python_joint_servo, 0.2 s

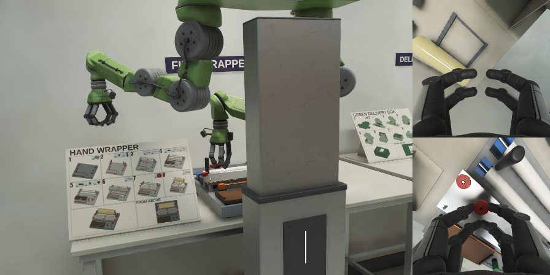R joints -46 -33 72 67 130 133 -135, 325 53 138, 2 0 -100, 68 -74 1, 20, tips 18 -18 146, 18 18 146, -18 4 146, -18 -6 146. L joints 35 17 77 19 119 149 28, 497 493 311, 0 0 -100, -57 82 0, 14, tips 18 15 131, 18 -15 131, -18 -15 130, -18 15 131. Torso joints 843. Base. Camera -934 522 462, 94 -31 -15, -32 -95 -4
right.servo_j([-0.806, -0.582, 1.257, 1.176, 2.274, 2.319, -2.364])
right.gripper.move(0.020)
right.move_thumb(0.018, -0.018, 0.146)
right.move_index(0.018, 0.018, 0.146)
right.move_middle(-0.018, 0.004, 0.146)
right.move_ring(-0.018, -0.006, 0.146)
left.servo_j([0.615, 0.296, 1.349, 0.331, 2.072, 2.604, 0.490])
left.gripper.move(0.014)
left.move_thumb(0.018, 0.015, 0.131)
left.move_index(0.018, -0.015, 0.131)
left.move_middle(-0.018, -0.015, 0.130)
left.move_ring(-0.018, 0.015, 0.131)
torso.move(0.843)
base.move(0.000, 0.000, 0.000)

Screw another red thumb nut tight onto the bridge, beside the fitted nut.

right.servo_j([-0.924, -0.619, 1.286, 1.187, 2.266, 2.337, -2.417])
right.gripper.move(0.005)
right.move_thumb(0.018, 0.003, 0.136)
right.move_index(0.018, -0.012, 0.131)
right.move_middle(-0.018, -0.027, 0.126)
right.move_ring(-0.018, 0.025, 0.126)
left.servo_j([0.615, 0.297, 1.347, 0.332, 2.073, 2.604, 0.491])
left.move_index(0.018, -0.014, 0.130)
